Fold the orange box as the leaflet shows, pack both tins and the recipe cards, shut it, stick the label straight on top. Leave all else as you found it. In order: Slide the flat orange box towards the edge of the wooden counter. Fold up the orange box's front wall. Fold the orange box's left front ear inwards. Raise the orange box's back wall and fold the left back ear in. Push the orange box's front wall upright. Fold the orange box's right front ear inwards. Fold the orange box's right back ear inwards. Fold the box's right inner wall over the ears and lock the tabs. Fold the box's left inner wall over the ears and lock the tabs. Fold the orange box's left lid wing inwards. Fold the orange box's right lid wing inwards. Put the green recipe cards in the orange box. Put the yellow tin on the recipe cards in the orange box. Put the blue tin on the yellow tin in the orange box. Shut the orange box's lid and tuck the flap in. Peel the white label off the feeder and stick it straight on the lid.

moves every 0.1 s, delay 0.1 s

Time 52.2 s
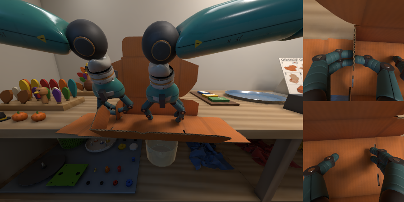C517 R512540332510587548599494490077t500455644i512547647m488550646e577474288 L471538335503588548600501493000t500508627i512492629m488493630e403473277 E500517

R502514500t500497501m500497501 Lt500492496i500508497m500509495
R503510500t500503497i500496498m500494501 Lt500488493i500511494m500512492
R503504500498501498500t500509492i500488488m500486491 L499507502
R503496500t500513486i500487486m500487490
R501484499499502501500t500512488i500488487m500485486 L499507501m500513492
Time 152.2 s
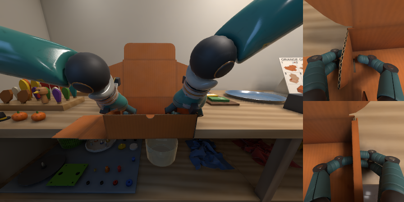C517 R528542336499578562600499502005t500492627i512515630m488515630e586450283 L472542340499569573599510492016t500517629i512484631m488484630e404480278 E500517

Ri500492497 Li500501499
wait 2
L499507501
L499504500499501499500
L499499498497502496500m500493505
L499493496495503493500t500504500i500497499m500489503
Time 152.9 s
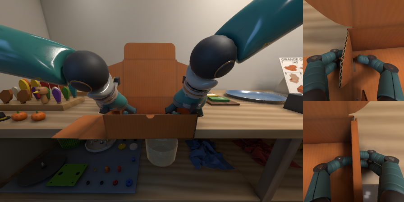C517 R528541336500578562600499502005t500492627i512514630m488514630e586450283 L472542339501571571599507491017t500517629i512484631m488482633e403479277 E500517

L500488494492504488500t500508500i500492499m500485501
L502487491489505484500i500491499m500491498
Rt500505497 L503489490489505484500i500493499m500500496
L505492491490504486500i500496500m500505497
L507496494492504489500i500499500m500506497
